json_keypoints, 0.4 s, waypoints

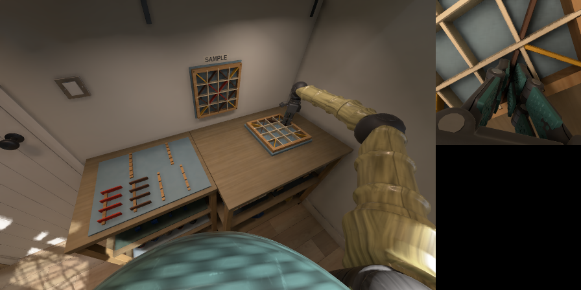R 921 -580 851, -3 3 -100, 88 -47 -4, 10. Base. Camera 132 -10 1454, 71 -8 -70, -11 -99 0
{"arm": {"points": [924.5, -583.1, 971.0, 907.9, -572.9, 851.6, 934.4, -587.0, 850.5]}, "base": [0.0, 0.0, 0.000]}

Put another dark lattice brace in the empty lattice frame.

{"arm": {"points": [910.3, -549.0, 1008.0, 894.0, -539.2, 888.6, 920.9, -552.5, 887.6]}}
